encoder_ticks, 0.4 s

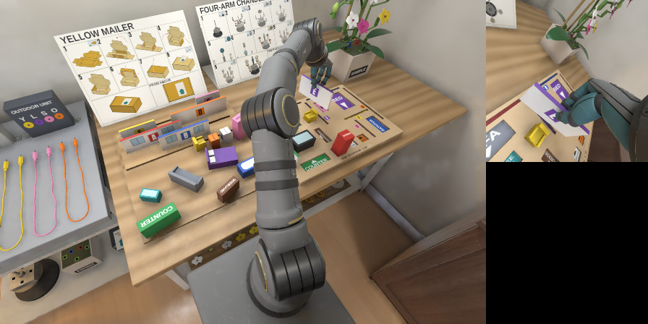R joints 13 50 -50 57 12 57 38, 479 -415 144, -5 -1 -100, 10 -100 0, 4, tips 13 28 105, 18 44 106, 4 46 106. Torso joints 449. Base. Camera 5 123 613, 53 -28 -80, -48 -88 0
2192,2616,1474,2696,2180,2701,2484,4,13,28,105,18,44,106,4,46,106,449,0,0,2048

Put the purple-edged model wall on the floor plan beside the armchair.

2226,2688,1478,2689,2191,2668,2542,0,14,36,103,18,42,104,3,43,104,449,0,0,2048
